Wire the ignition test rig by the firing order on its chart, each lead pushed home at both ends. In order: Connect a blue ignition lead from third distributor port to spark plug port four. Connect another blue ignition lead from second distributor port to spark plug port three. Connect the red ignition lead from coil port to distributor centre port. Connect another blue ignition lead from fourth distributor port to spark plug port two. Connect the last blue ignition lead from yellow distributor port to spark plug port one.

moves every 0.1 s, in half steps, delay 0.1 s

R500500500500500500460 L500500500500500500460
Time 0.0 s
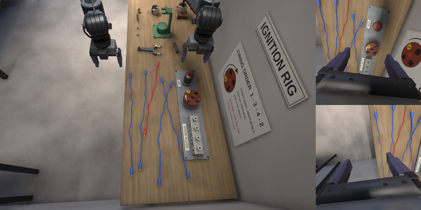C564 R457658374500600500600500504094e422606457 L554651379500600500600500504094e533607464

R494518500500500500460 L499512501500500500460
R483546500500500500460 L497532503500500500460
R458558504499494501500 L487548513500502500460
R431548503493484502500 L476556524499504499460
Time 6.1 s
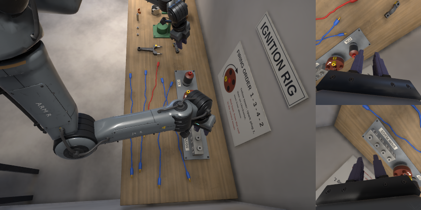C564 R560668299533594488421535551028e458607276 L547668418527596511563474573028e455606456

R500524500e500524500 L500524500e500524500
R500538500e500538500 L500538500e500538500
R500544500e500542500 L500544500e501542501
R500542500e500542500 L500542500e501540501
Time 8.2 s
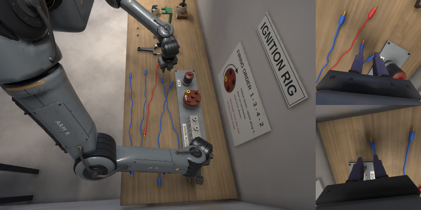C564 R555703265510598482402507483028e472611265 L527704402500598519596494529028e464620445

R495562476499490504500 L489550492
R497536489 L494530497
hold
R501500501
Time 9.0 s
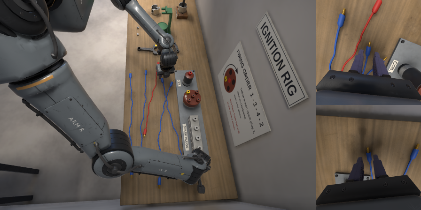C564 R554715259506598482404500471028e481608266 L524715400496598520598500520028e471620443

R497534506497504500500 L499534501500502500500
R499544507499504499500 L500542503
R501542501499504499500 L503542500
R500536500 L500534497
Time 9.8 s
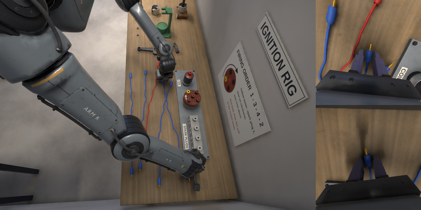C564 R553727260505598480403500475028e490608276 L524727400496598520598500519028e477619439

hold
hold
hold
R500502500500500500472 L500500500500500500472
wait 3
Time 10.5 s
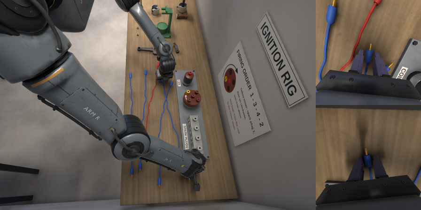C564 R554727260505598480403500474028e490608276 L524727400496598520598500519026e477619439

hold
hold
hold
hold
hold
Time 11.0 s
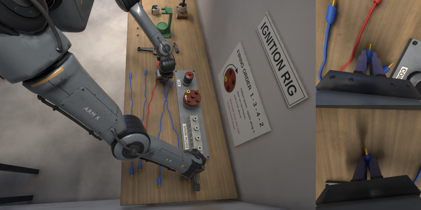C564 R554727260505598480403500474014e490608276 L524727400496598520598500519014e477619439

hold
R500474500501504496500 L501476499
R501446501504510490500 L504450499499498499500
R497442497508520477500 L510434493490492487500
R499452501515532464500 L515426490481486473500
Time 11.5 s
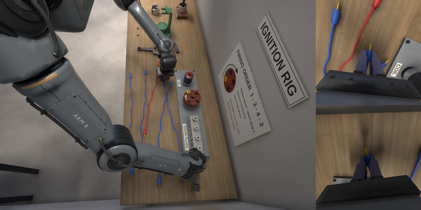C564 R554720260510598481402506480014e482609270 L525720399498598519598498521014e474620441

R497460506523538459500 L518430490474482467500
R500462503526538459500 L521440484470482462500
R503462500528536460500 L526448478467482462500
R500462503530536460500e423498484 L529450475463480464500
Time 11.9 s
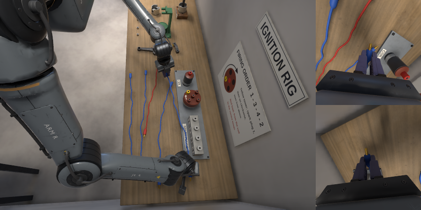C564 R554711261535593491407536511014e461612261 L530705396522598500591479536014e465616457

R499462504535534461500 L532454475461480465500
R500462506538532464500 L533456474461482465500
R500464508539532465500 L536458474460484467500
R499464510542530465500 L539458474457486470500
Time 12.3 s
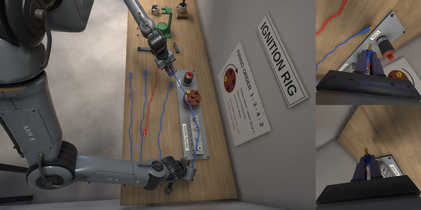C564 R554702262559580502428552545014e446612260 L537695391547585478578471556014e461612468

R497466511545526468500 L539462471456486471500
R496466513546524469500 L542464471456486471500
R496468518548522471500 L543470470456490474500
R493474524550520471500 L546474467454492475500
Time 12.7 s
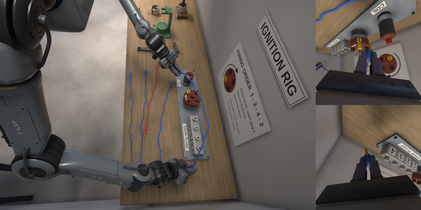C564 R553695265578561513452546575014e435613265 L546687385567562459565477572014e456612468

R492480528552516472500 L549484464451494475500
R491488533553512474500 L547492460450494477500
R498496540555510475500 L547498445460496481500
R505500549555508478500 L548504427470500485500
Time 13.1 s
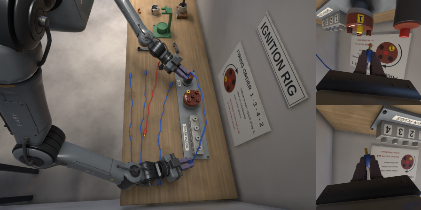C564 R551691271591536523469519593014e432616273 L556684376578532446559494581014e457616459

R532506562538504484500 L548508416483500492500
R561516572515500493500 L547514411493500499500
R575518564 L547518428
R573520543500500500500 L547518448
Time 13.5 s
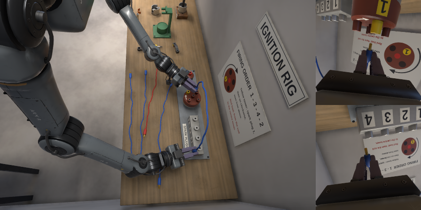C564 R560693286594521527472500596014e442620281 L567687358579521442559500581014e466621439

R546514522 L528512471
L510504490
R496504501
R497502500
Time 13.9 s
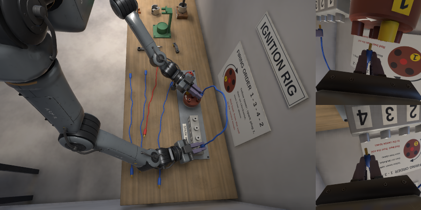C564 R568696290594521527473500596014e454621284 L572689353579522442559500581014e473621429

hold
hold
hold
hold
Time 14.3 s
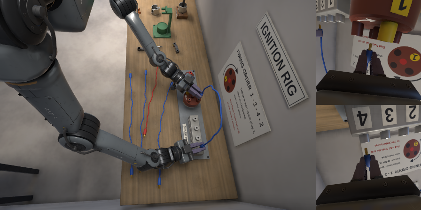C564 R568696289594521527473500596014e454621284 L572689353579522442559500581014e473621429

hold
hold
hold
hold
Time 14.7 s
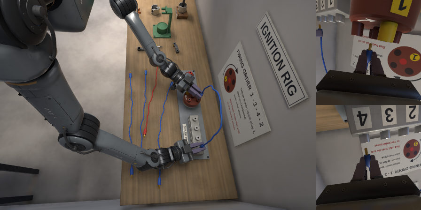C564 R568696289594521527473500596014e454621284 L572689353579522442559500581014e473621429

hold
hold
hold
R501506501503500491500 L500504500
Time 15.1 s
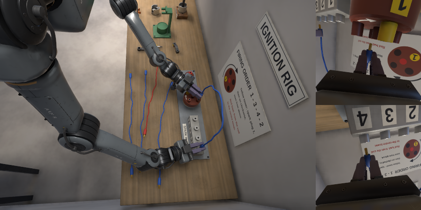C564 R568696289594521527473500596014e454621284 L572689353579522442559500581014e473621429

R503510503505500486500 L501508501
R503510503 L501508501499500499500
R500510500500500497500 L501510501
R497512500 L499512499
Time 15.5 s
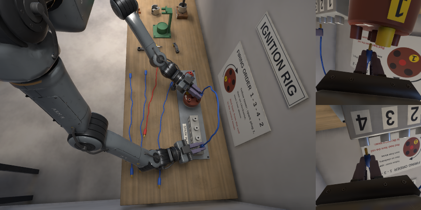C564 R569697290595514527473500596014e460620284 L572691353579521442559500581014e474621428

R501510499 L499512499
R501510499 L500510500
R500510500 L501510501
R500508500 L500508500
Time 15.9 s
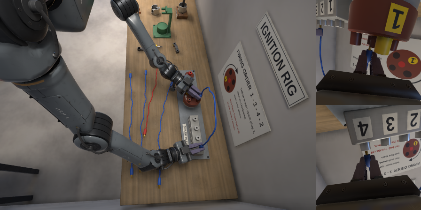C564 R568700290595514527472500596014e464620283 L572693353579521442559500581014e475621426

L500504500
hold
hold
R500514500 L500512500
R501522501 L500520500
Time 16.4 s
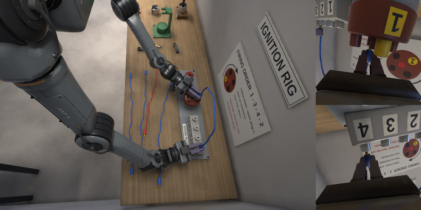C564 R568700290595513527472500596014e465620283 L572693353579520442559500581014e475621425

R500528503 L501524499
R500532503e571484516 L501528499
R499536501e564486526 L501532499
R497534500e542494529 L500530500
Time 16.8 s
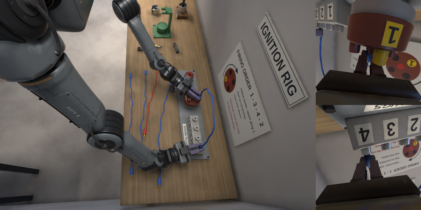C564 R569702290596510528472500596015e475617285 L572696353579519442559500581014e478620420

Re522498521 L500532500
hold
R497528500
hold
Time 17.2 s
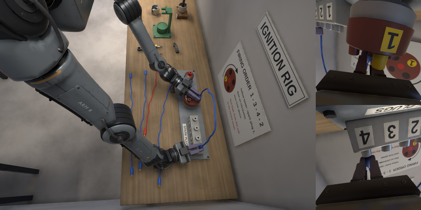C564 R569703290596508528472500596014e480616288 L572696353580516442559500581014e479619418

hold
R497530497496502518500 L503528500512498514500
R496528499495502523500 L503528500514498520500
R493534499495502520500 L501538501
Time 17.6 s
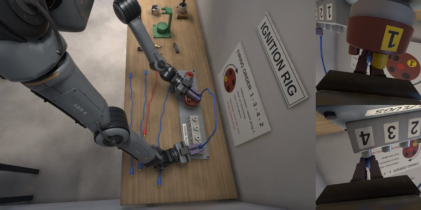C564 R569703290595511528472500596014e476617286 L572696353580519442559500581014e478620419

R493542499496502516500 L499546501
R493546499 L500556503509500511500
R499500501500500500500 L500500500500500500500
hold
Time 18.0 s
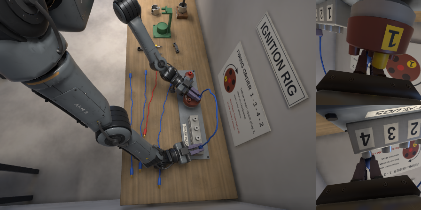C564 R569704290595511528472500596014e477617287 L572697353579520443559500581014e478620420

R499502501
L500500500
hold
R499502501500500503514 L500500500500500500514
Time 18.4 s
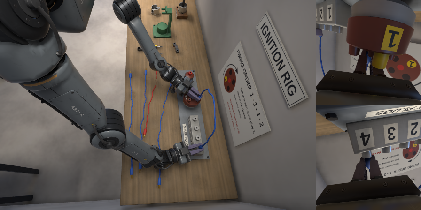C564 R569704290595511528472500596014e473618285 L572697353580520443559500581014e478620420

hold
hold
hold
hold
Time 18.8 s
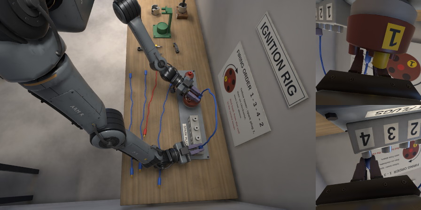C564 R569703290595512528472500596021e473618285 L572696353580519443559500581028e478620420

hold
R501500499500500500500
L500502500
hold
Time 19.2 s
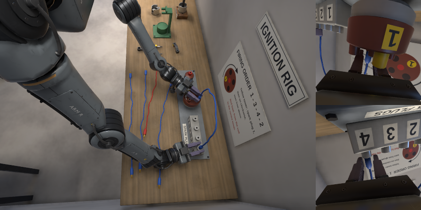C564 R569704290595512528472500596028e473618285 L572697353579520443559500581028e478620420

hold
R472496492496500499500 L479496516
R440490484491498497500 L458492532501500501500
R416492480476498499500 L433494546514500505500
R425488480455496498500 L429488554528500508500
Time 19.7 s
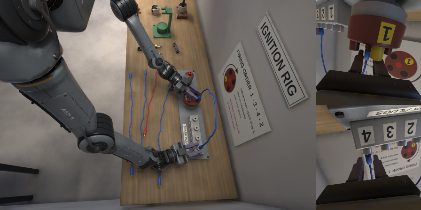C564 R563703288595512528471503596028e462620281 L568696356579520443558500581028e472621427

R436490483445494505500 L433490558540502511500
R440494487445494517500 L437496556547506515500
R443498490447494524500 L442502552550508518500
R448502491448492528500 L442510552550510520500
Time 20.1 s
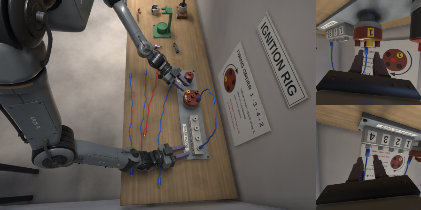C564 R547701285593528524466536587028e438616271 L552694369576543450561482577028e459620449

R447506488448488531500 L442514552550512520500
R446508487448484531500 L442516552548514522500
R447510485451482531500 L439518549547516523500e505480538
R447510488454480533500 L439520549546516525500
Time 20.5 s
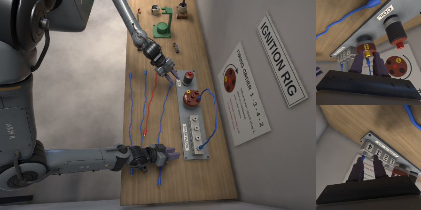C564 R535701282581556515449558563028e427608259 L539696380563570466572466561028e455615461

R449510487455478535500 L440520551544518526500
R446510484457476536500 L440520551542520529500
R447510485460472539500 L439520549540522530500
R447510485464470540500 L439520549539524532500
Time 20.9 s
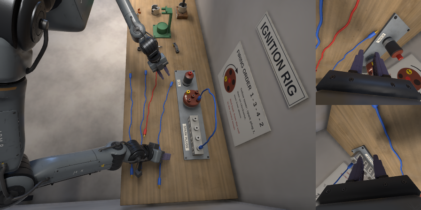C564 R523703279562579504425558532028e426601250 L525700391543589485586465537028e457612467

R445512483468472542500 L440520548537524533500
R439514483470474546500 L439524549535524536500
R435516481475486551500 L434528551532524536500
R428522480480500556500 L432534554529522536500
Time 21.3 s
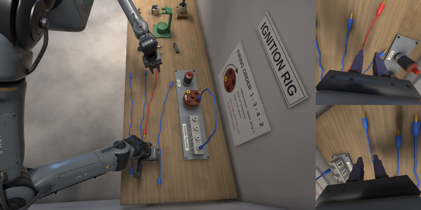C564 R511706276534594492406534501028e431597244 L511705403519598506597480512028e455612467

R429532481485506547500 L439540549520516528500
R437542484491506530500 L453544538510508515500
R457536489496504516500 L472532520504504507500
R482516496499502507500 L490514507
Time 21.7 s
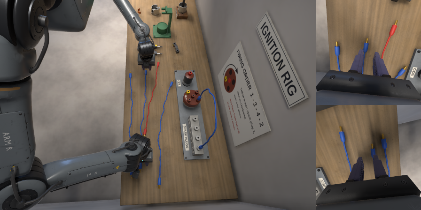C564 R496712272502598481400502499028e434603250 L499713413501598520600499497028e452614464

L501502499
hold
hold
R503512500 L500512500
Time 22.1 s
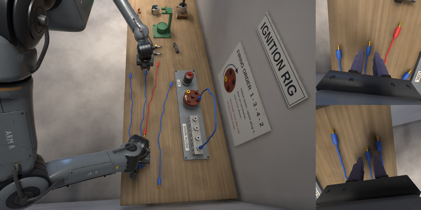C564 R493714271499598480400499500028e434603251 L497715414500598521600500497028e452614464

R506530500500502500500 L503530503
R504542501500504500500 L504540504
R501546501 L501544501
R499542501499502499500 L500540500
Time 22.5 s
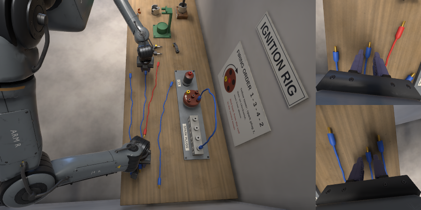C564 R494720271498598480400499502028e436606253 L498720414500598521600500497028e454615462

R499532499 L500532500
R500518500 L500518500
R500506500 L500506500
hold
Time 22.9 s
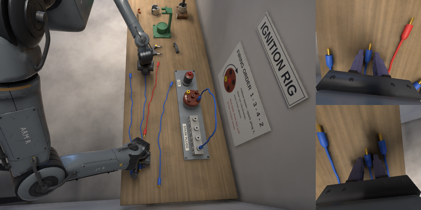C564 R494727271499598479400499503028e439608256 L498727414500598521600500497028e457616459

hold
R500500500500500500472 L500500500499500499472
hold
hold
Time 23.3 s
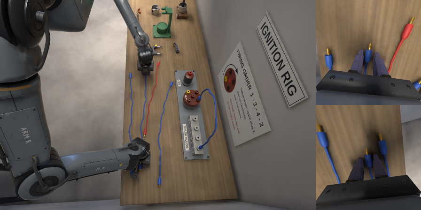C564 R494727271499598479400499503028e439608256 L498727414501598520600500497028e457616459

hold
hold
hold
hold
